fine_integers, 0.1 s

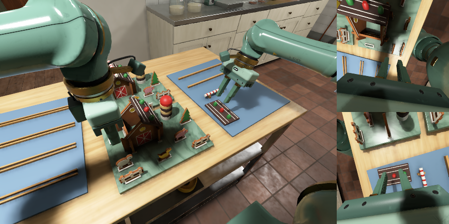R 454 -422 95, 1 35 -94, 100 -2 1, 32. L 406 -28 180, 0 1 -100, -100 0 0, 23. Base. Head -28 46. Camera 168 -39 460, 61 -33 -72, -48 -88 0
45381,-42221,9481,-20466,-20150,-3741,3154,40574,-2807,18016,-22188,22081,91,2283,0,0,0,-4971,7995

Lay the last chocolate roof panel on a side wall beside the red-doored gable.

45073,-43524,6823,-20509,-20171,-3697,3154,40599,-2790,18003,-22187,22079,99,2283,6,-25,4,-4964,7994
